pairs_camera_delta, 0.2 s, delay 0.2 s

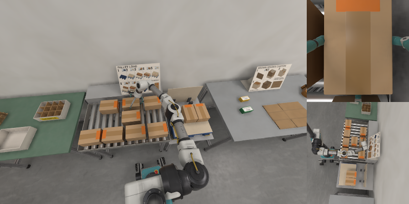R -205 12 1169, -37 54 76, 36 -67 65, 130, tips 0 -71 200, 61 37 200, -62 36 200. Base. Head -12 57. Camera 1065, 0 -54 -84

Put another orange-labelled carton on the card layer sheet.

position x=+0 y=-17 z=-28 rotation rx=+0.0 ry=-0.1 rz=+0.0 grip=-15 thumb thumb_x=+0 thumb_y=+35 thumb_z=-1 index index_x=-46 index_y=-31 index_z=-5 middle middle_x=+46 middle_y=-28 middle_z=-4 | base forward=+0 left=+0 turn_left=+0.0
